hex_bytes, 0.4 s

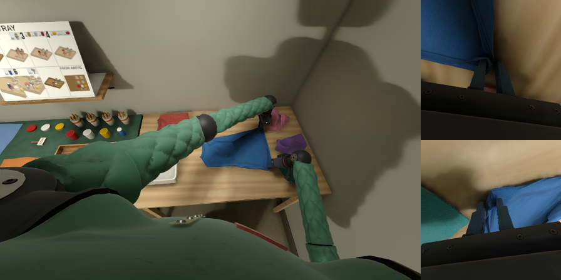R 346 875 392, -35 91 23, -94 -33 -12, 20. L 334 876 679, 0 100 -9, -4 9 100, 18. Base. Camera 1678, 0 84 55, 100 0 0

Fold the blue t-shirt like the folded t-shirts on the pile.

7FB7E97C5800800800D0980282D7C7800800800D65800800800
